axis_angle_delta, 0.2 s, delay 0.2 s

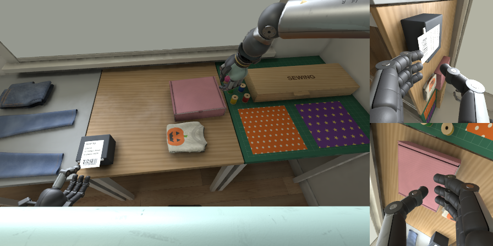R 647 -166 205, 31 17 -94, -82 -45 -35, 10, tips 0 -15 145, 23 13 146, 0 13 146, -23 13 147. L 283 365 126, 88 -12 -45, 45 -6 89, 30, tips 0 25 145, 23 -23 146, 0 -23 146, -23 -23 147. Base. Head 0 57. Camera 123 1 702, 54 0 -84, 0 -100 0

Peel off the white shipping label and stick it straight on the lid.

right position: 0.0 0.0 0.0; gripper: 1.0; thumb: 0.0 0.0 0.0; middle: 0.0 0.0 0.0
left position: 0.0 0.3 -3.4; rotation: -0.19 -0.89 0.41 5.2; gripper: 3.0; thumb: 0.0 0.0 0.0; index: 0.0 0.0 0.0; middle: 0.0 0.0 0.0; ring: 0.0 0.0 -0.1
base: 0.0 0.0 0.0
